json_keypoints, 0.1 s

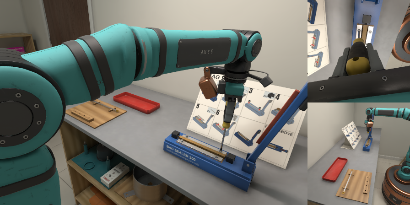R 568 -319 219, 1 -2 -100, -100 -5 -1, 31. Base. Camera -42 -281 518, 85 32 -42, 36 -93 2
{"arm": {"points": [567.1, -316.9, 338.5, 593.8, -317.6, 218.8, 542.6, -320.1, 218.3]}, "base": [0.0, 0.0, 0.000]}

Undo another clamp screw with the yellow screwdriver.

{"arm": {"points": [566.3, -318.8, 336.6, 576.1, -313.2, 216.7, 560.2, -325.9, 216.6]}}
